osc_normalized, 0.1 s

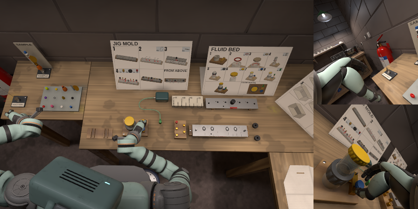R 359 -96 75, 19 -10 -98, 87 -45 22, 29, tips 15 18 104, 21 59 105, 5 60 105. L 388 476 185, 42 26 -87, -14 -93 -35, 72, tips 13 3 105, 19 -82 106, 5 -82 105. Base. Camera 43 -186 1187, 38 1 -93, 1 -100 0

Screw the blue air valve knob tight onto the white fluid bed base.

[-0.002, -0.006, 0.000, 0.004, 0.000, 0.301, 0.15, -0.008, 0.006, 0.003, -0.006, 0.002, 0.001, 0.000, 0.000, 0.000, 0.002, -0.004, 0.001, 0.000, 0.000, 0.000, -0.79, 0.000, 0.000, 0.000, 0.000, 0.000, 0.000, 0.000, 0.000, 0.000, 0.000, 0.000, 0.000]
